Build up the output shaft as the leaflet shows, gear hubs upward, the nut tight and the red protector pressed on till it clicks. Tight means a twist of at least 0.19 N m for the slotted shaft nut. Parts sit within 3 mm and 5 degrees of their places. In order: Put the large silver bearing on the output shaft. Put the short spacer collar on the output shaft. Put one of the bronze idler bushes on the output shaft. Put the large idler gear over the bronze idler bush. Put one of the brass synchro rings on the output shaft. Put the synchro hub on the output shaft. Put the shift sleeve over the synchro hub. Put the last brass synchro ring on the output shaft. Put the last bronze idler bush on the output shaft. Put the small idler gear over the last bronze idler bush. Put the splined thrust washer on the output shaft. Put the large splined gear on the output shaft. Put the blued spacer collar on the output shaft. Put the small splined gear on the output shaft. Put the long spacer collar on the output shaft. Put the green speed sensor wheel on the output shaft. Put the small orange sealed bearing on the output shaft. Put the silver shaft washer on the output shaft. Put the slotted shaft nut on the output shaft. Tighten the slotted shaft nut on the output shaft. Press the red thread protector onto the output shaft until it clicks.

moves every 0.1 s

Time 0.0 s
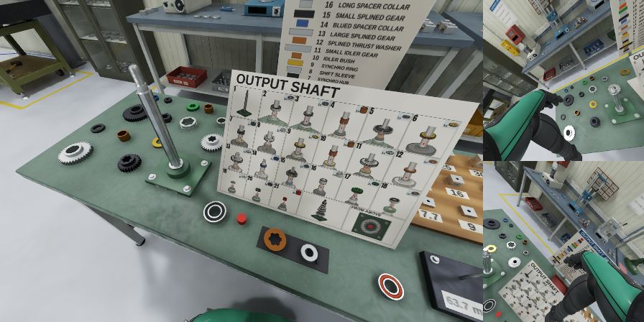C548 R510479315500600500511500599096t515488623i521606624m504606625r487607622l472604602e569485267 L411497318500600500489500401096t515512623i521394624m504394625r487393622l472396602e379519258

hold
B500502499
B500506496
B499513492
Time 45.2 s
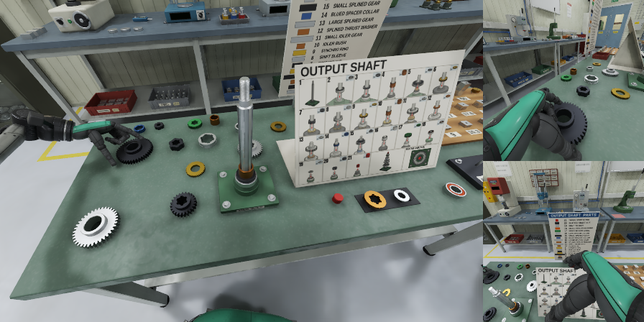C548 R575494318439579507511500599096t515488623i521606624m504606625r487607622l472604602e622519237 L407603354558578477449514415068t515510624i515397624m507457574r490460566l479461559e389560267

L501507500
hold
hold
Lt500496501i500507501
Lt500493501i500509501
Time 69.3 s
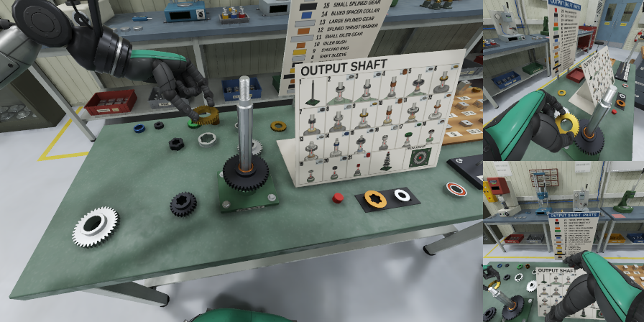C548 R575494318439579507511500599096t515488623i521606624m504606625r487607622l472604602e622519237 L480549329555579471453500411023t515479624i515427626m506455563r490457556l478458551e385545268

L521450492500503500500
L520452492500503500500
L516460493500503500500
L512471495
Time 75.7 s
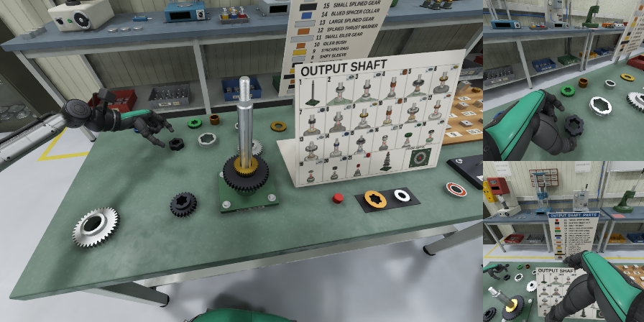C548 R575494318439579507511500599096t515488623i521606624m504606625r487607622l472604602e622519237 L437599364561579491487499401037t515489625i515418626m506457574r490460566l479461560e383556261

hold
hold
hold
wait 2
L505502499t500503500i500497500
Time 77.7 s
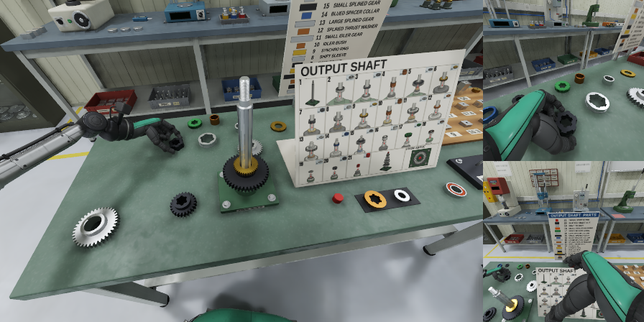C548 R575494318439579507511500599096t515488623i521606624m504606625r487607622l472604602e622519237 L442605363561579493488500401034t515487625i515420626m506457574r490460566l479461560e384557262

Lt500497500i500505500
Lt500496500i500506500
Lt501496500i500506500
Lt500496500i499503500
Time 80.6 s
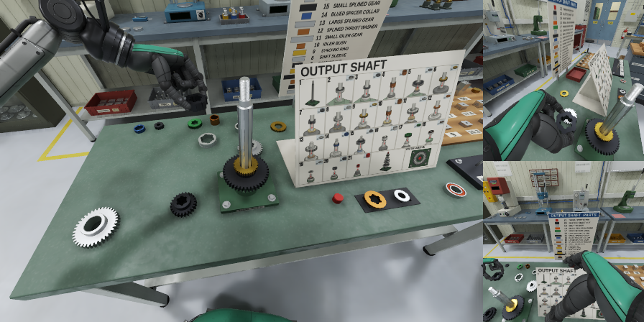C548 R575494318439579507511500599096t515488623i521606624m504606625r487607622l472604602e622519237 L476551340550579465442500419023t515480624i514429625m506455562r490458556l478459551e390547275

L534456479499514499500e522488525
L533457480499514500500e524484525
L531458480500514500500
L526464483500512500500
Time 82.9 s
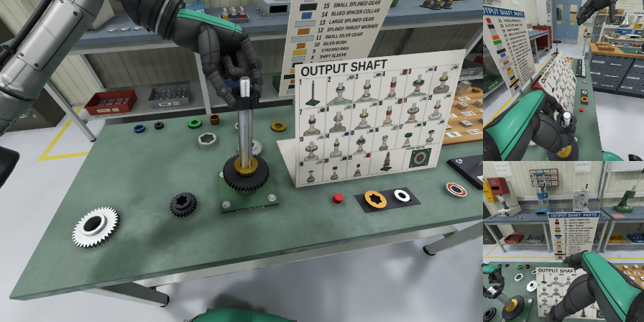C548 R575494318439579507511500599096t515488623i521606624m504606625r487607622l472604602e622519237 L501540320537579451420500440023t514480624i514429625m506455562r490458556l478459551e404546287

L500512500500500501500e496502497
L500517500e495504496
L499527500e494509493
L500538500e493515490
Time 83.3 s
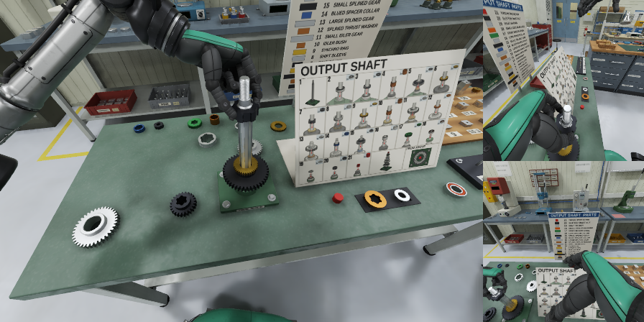C548 R575494318439579507511500599096t515488623i521606624m504606625r487607622l472604602e622519237 L501547320536579451420499440023t515480624i514429625m506455562r490458556l478459551e402548285

L499544500e492517489
L499547500e493518489
L500548500e494518489
L499544500
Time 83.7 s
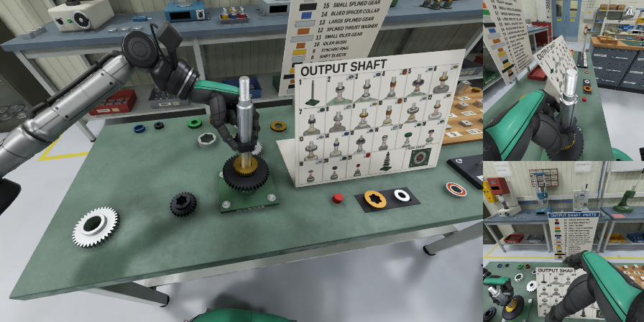C548 R575494318439579507511500599096t515488623i521606624m504606625r487607622l472604602e622519237 L501566320536579451420499440023t515480624i514429625m506455562r490458556l478459551e399555280

L499535499
L499525500
L499516500
L499511500
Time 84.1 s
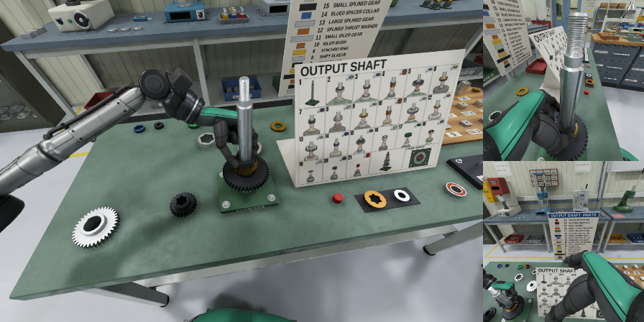C548 R575494318439579507511500599096t515488623i521606624m504606625r487607622l472604602e622519237 L500578320536579451420500440022t514480624i514429625m506455562r490458556l478459551e398560278

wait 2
L500501500
Lt501472492r500499500
hold
Lt500486497i502515497
L499500500t501500500i500501500r500501500
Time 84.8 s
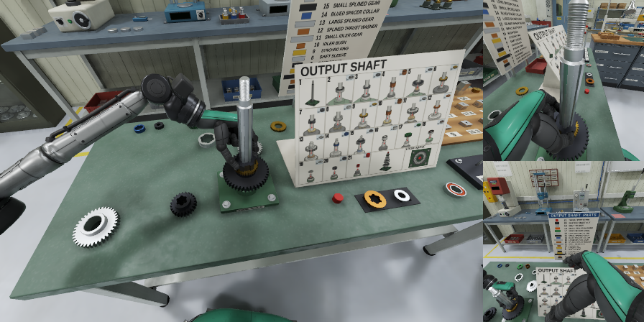C548 R575494318439579507511500599096t515488623i521606624m504606625r487607622l472604602e622519237 L501579320537579451420500440023t515480624i514429625m506455562r490457556l478459551e398560278

Lt500501500i500499500
Lt500501500i500499500
L500499499t500502500i500499500
Lt500502500i500498500
L497497503t500507500i500492500m500501504r500501504l500501501
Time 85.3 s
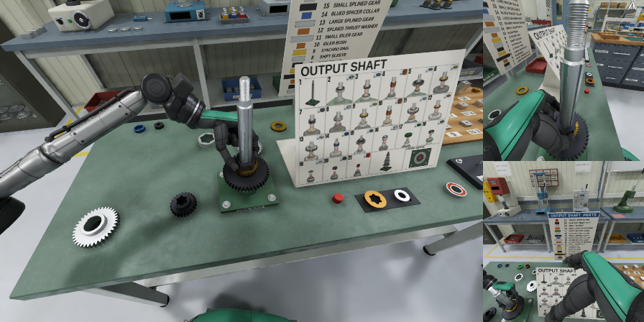C548 R575494318439579507511500599096t515488623i521606624m504606625r487607622l472604602e622519237 L500579320536579451420500440028t515483624i514425625m506455563r490458556l478459551e398560278

L492496511t500510500i501488500m500502507r500501503l500502505
L484495521500498500500t500503500i501496500m500502507r500501507l500501504
L476495531500495500500t500504500i500495500m500500506
L470498537500490500500t500503500i500497500m500500505l501500502
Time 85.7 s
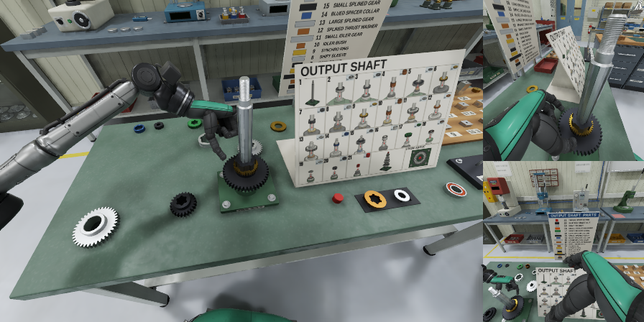C548 R575494318439579507511500599096t515488623i521606624m504606625r487607622l472604602e622519237 L493577330539579452423499437039t515491624i515416625m506457571r490460563l478460555e398559278

L468505538500485499500r500500502
L467511537500481500500t500503500i500498500r500500502l500500502e488496490
L468513536500480500500l500500502e488495490
L469513535500480500500i500498500
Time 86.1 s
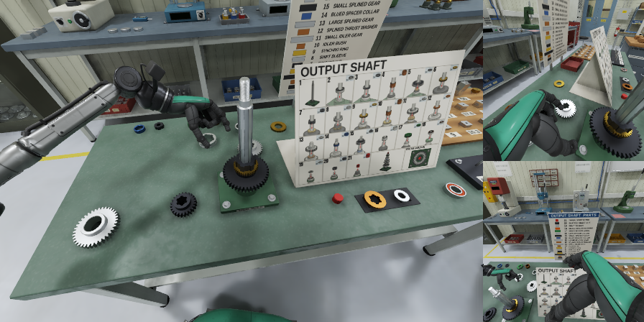C548 R575494318439579507511500599096t515488623i521606624m504606625r487607622l472604602e622519237 L481582345550579463441500419044t515494624i515413625m506457574r490460565l478460558e394558275

L469514535500480500500t500501500r500500501l500500502
L468514535500479500500t500501500i500498500
L469514535501479500500t500501500
L472518533501481500500t500502500l501501501
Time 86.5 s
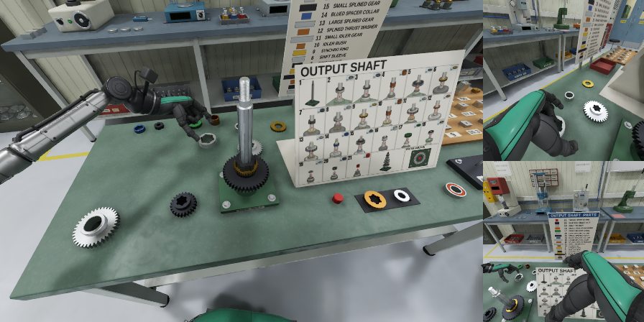C548 R575494318439579507511500599096t515488623i521606624m504606625r487607622l472604602e622519237 L468588360559578479467500406046t515495624i515411625m506457574r490460566l478460559e392558273

L475524529501483501500t500501500i500499500
L482528520500488501500
L491525510500493500500
L498517503
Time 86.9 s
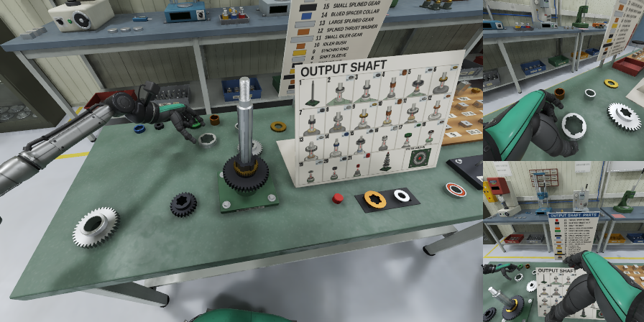C548 R575494318439579507511500599096t515488623i521606624m504606625r487607622l472604602e622519237 L462598368561578487481499402047t515496624i515410625m506457574r490460566l479461560e393560272

L500508501
hold
hold
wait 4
L505502498t500503500i500497500
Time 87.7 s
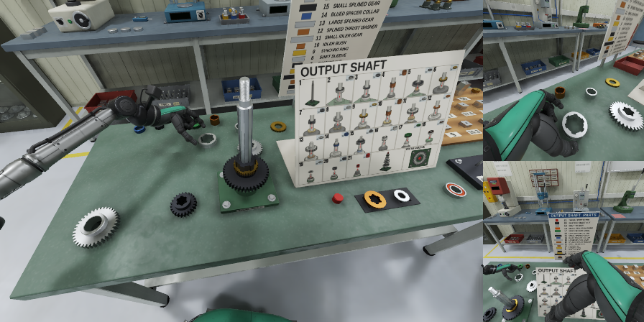C548 R575494318439579507511500599096t515488623i521606624m504606625r487607622l472604602e622519237 L462599368561579488481500402047t515496624i515410625m506457574r490460566l479461560e393561272

L509505497
L513510497
L513512497
L510513498
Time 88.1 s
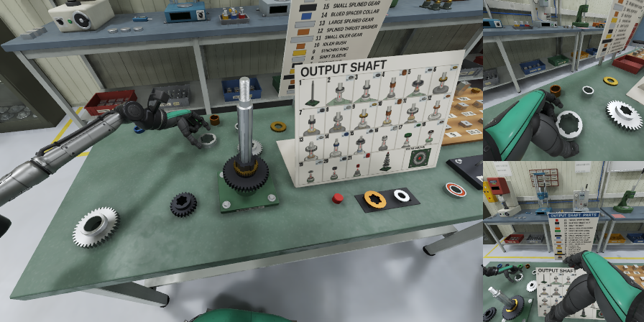C548 R575494318439579507511500599096t515488623i521606624m504606625r487607622l472604602e622519237 L467603367561579488481500402051t515498624i515408625m506457574r490460566l479461560e395563273

L506510499501500501500
L502506500
hold
hold
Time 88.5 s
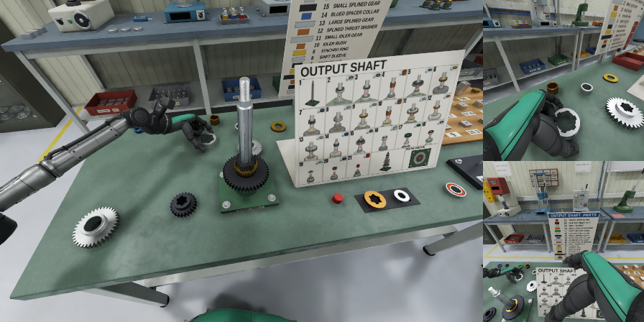C548 R575494318439579507511500599096t515488623i521606624m504606625r487607622l472604602e622519237 L468606367560579488481500402051t515498624i515408625m506457574r490460566l479461560e395564273

Lt500498500i500502500
Lt500496500i500504500
Lt500496500i500504500
Lt500496500i500505500
Lt500496500i500505500
Lt500496500i500505500
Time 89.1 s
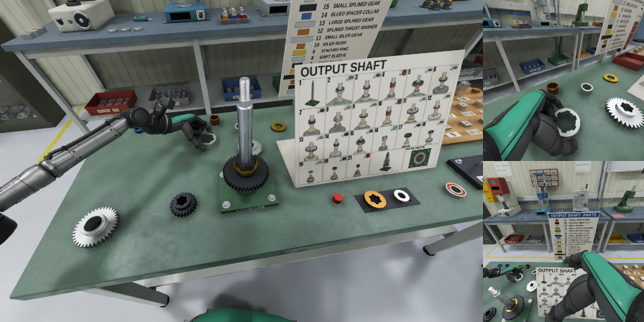C548 R575494318439579507511500599096t515488623i521606624m504606625r487607622l472604602e622519237 L468605367560579488481500402042t515493624i515414625m506457574r490460566l479461560e395564273

Lt500496500i500505500
Lt500496500i501500500
Lt500496500i500499500
Li500505500
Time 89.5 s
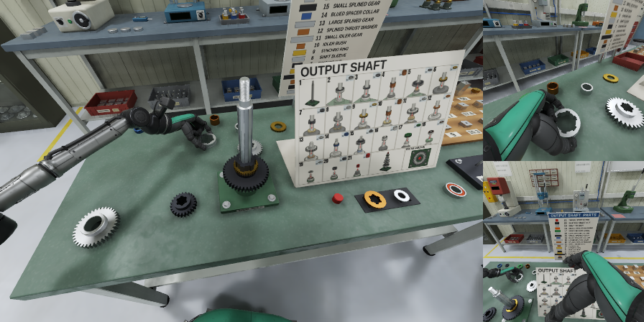C548 R575494318439579507511500599096t515488623i521606624m504606625r487607622l472604602e622519237 L468605367560579488481500402038t515489624i515416625m506457574r490460566l479461560e395564273

Lt501486499i501517499m500500498r500500498l500499498
Lt502476496i503527495m500500497r500500497l500500497
Lt502471494i503528494m500500497l501500497
Lt502469494i503529494m500500497r500500497l501500497
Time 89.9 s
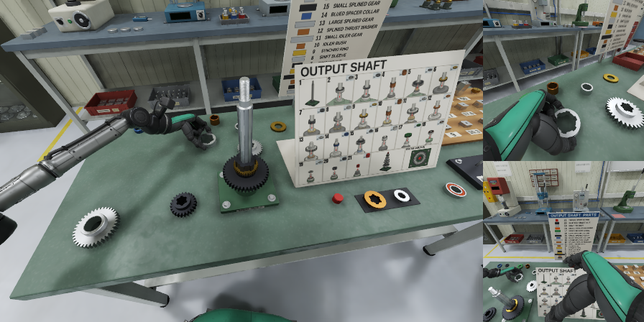C548 R575494318439579507511500599096t515488623i521606624m504606625r487607622l472604602e622519237 L468606367560579488481500402035t515488624i515419625m506457571r490460564l479461557e395564273

Lm500500497r500500497
Lm500500497l500500498
Lm500500497r500500497l500500498
hold
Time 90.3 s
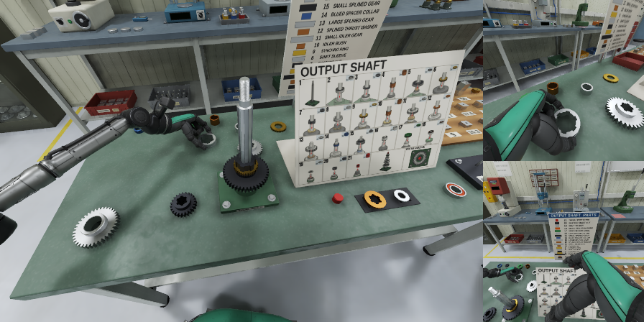C548 R575494318439579507511500599096t515488623i521606624m504606625r487607622l472604602e622519237 L468606367560579488481500402035t515488624i515419625m506457567r491460560l479461554e395564273

L500495499m500500497r500500497l500499498
L500487499e496492501
L501475498500501500500
L504464495500503500500t503470494m500499498r499499499l500499499
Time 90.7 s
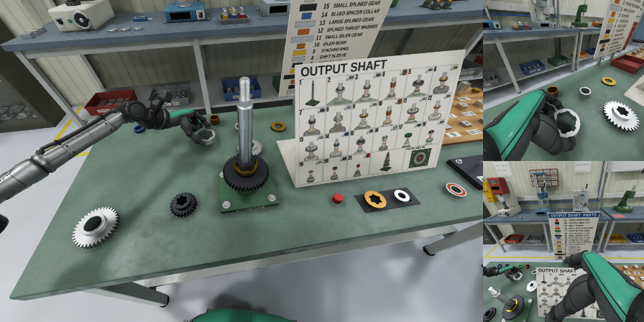C548 R575494318439579507511500599096t515488623i521606624m504606625r487607622l472604602e622519237 L468599366560579488480500402035t514488624i515419625m506457564r491460558l479460552e394561273

L508457489500506500500
L512454482500510500500
L515453478500512499500t504470494m500499500r500499499l500499499
L517454476500513499500
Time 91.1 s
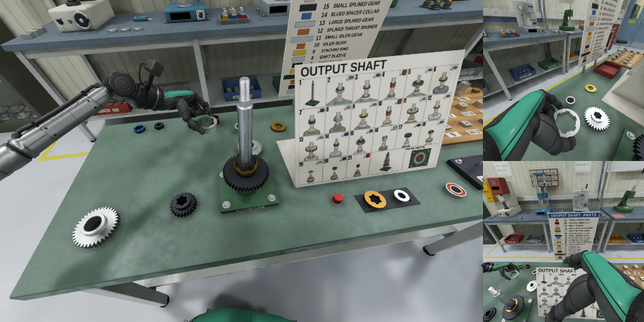C548 R575494318439579507511500599096t515488623i521606624m504606625r487607622l472604602e622519237 L473581359558579480467501406035t515488624i515419625m506455563r490459557l478458551e392557274

L517454476499514500500
L517454476499514500500r500498499e503486509
L517454476500514500500e504486510
L518454476500514500500e506487511
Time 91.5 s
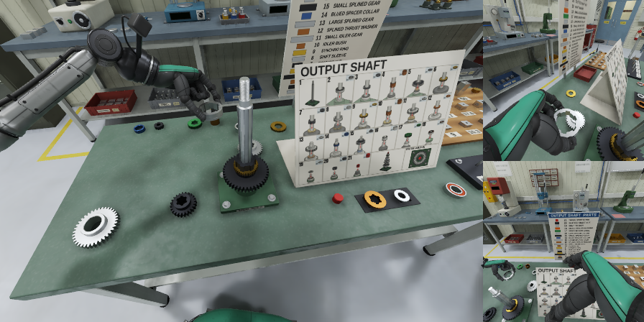C548 R575494318439579507511500599096t515488623i521606624m504606625r487607622l472604602e622519237 L480563349553579470450500413035t515488625i515419625m506455563r490457556l478458551e393551276

L518454476500514500500
L517454476500514499500
L517454476499514499500
L517454476499513500500
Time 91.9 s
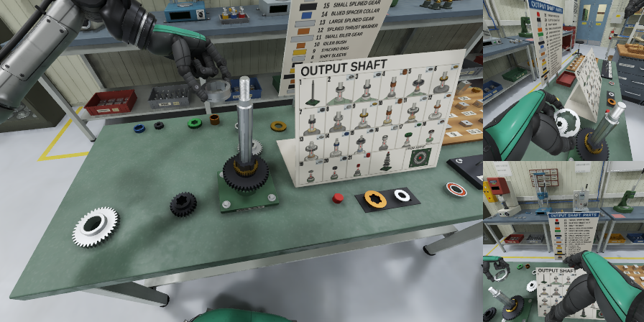C548 R575494318439579507511500599096t515488623i521606624m504606625r487607622l472604602e622519237 L487544338546579460434500425035t515488625i515419625m506455563r490457556l478458551e397546282

L517455477500513500500
L516459478500512500500
L513466482500511500500
L509475487500507500500e510487508
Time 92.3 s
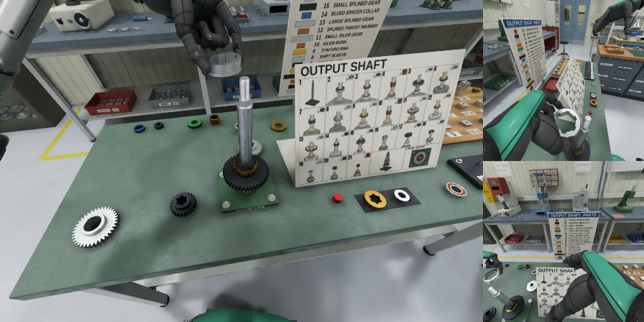C548 R575494318439579507511500599096t515488623i521606624m504606625r487607622l472604602e622519237 L492529330539579453423500436035t515488625i515419625m506455563r490457556l478458551e404541288

L505485492500504500500
hold
L500498499499501499500
hold
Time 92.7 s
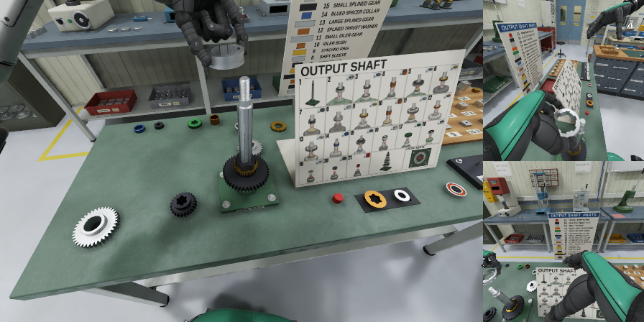C548 R575494318439579507511500599096t515488623i521606624m504606625r487607622l472604602e622519237 L493526329538579452422500438035t515488625i515419625m506455563r490457556l478458551e406538289

hold
hold
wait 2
L506499493501500501500
L512500486
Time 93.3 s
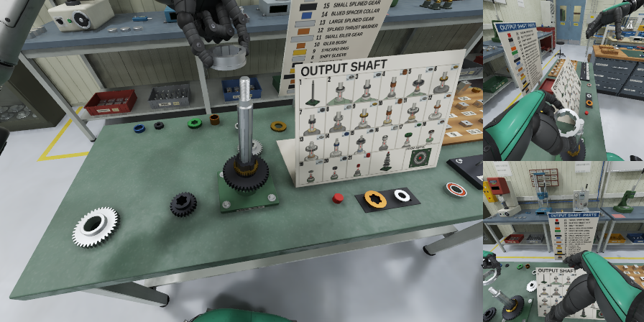C548 R575494318439579507511500599096t515488623i521606624m504606625r487607622l472604602e622519237 L495526327538579452422500438035t515488625i515419625m506455563r490457556l478458551e406539289

L518501479501500501500
L518506478501500501500
L513520484
L506536493
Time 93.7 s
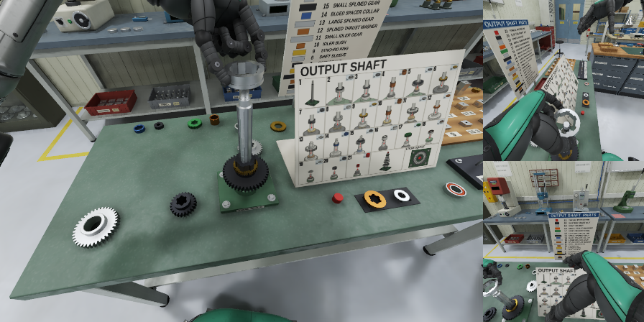C548 R575494318439579507511500599096t515488623i521606624m504606625r487607622l472604602e622519237 L501532320537580453422500438035t515488625i515419625m506455563r490457556l478458551e405540289

L501545498
L499547500e487518488
L499546500
L500546500
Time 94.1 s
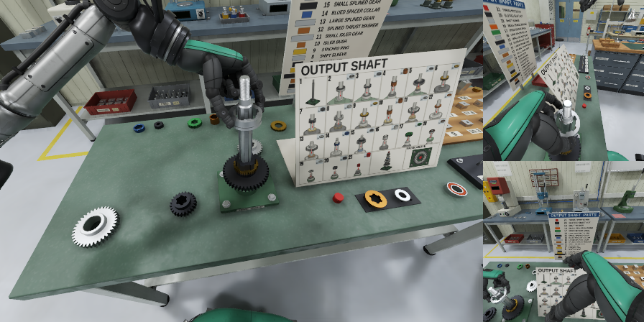C548 R575493318439579507511500599096t515488623i521606624m504606625r487607622l472604602e622519237 L501551320537580453422500438035t515488625i515419625m506455563r490457556l478458551e401548284

L500545499
L500545499
L499541500
L500535500
